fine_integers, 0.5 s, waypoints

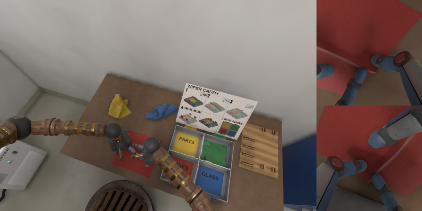R 451 -167 18, 0 0 -100, 97 -25 0, 21, tips 0 -20 178, 146 0 157, 0 20 178, -146 0 158. L 459 40 19, -1 1 -100, -97 24 1, 19, tips 0 19 179, 146 0 157, 0 -20 179, -146 0 157. Base. Camera 257 -259 1090, 45 15 -88, 31 -95 0
45052,-16654,1823,24819,19236,46,2078,0,-1999,17827,14593,-18,15710,-17,2039,17836,-14550,-7,15776,45917,4000,1853,19358,-24735,-126,1921,0,1895,17870,14613,0,15739,-16,-1986,17857,-14602,-2,15733,0,0,0

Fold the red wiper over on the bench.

45077,-16653,1795,24711,19415,-27,382,0,-1093,17883,14597,-19,15705,-11,1147,17882,-14577,-7,15752,45845,3977,1745,19324,-24727,-82,408,0,1042,17860,14678,0,15722,-16,-1225,17842,-14554,-2,15722,-1,24,1
